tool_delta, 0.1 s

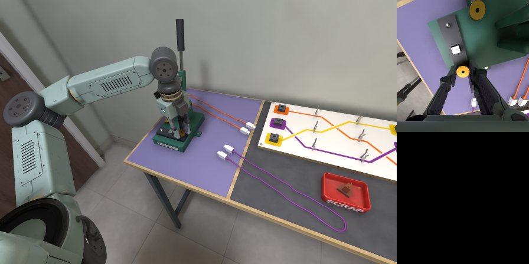R -114 459 464, -1 100 0, 68 0 73, 25. Camera 1328, -8 71 70, 99 11 0

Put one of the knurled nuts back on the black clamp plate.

R500500500500500511475
